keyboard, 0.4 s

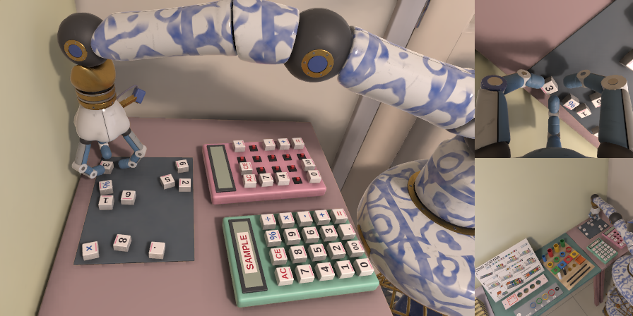R -191 489 492, 1 100 1, 47 0 -88, 32, tips 0 -24 133, 21 12 133, -21 12 133. Base. Camera 505, 7 67 74, 99 -11 0

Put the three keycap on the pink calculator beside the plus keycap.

> f2 x4 thumb 0 3 -1 index -3 -2 0 middle 3 -1 0
